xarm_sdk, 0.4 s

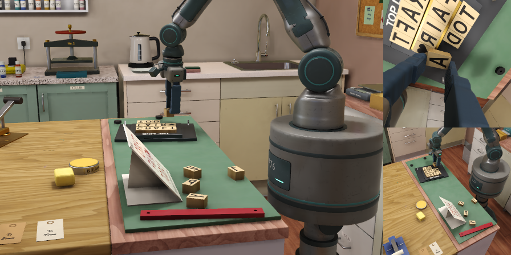R 415 -307 91, 1 -9 -100, -1 -100 9, 39. Base. Camera 817 1267 429, -28 -93 -24, -96 29 0
arm.set_servo_cartesian([415.2, -306.9, 91.1, 174.6, -0.6, -0.3])
arm.set_gripper_position(366)
base.move(0.0, 0.0, 0.0)

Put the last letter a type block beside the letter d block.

arm.set_servo_cartesian([416.2, -341.6, 77.0, 174.1, -0.1, -13.6])
arm.set_gripper_position(311)
base.move(0.0, -0.1, 0.0)
